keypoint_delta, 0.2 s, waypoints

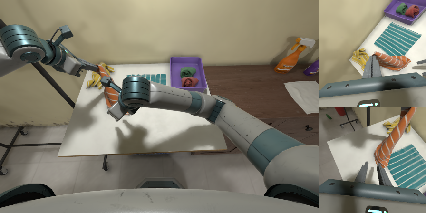R -173 511 320, -43 85 30, 56 -1 83, 34. L -285 410 475, 21 78 59, 75 26 -61, 2. Base. Head 0 56. Camera 1446, 0 83 56, 100 0 0

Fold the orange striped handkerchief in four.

R495501498498498502500499501 L504497502500496506507498501 B500500500 E501499
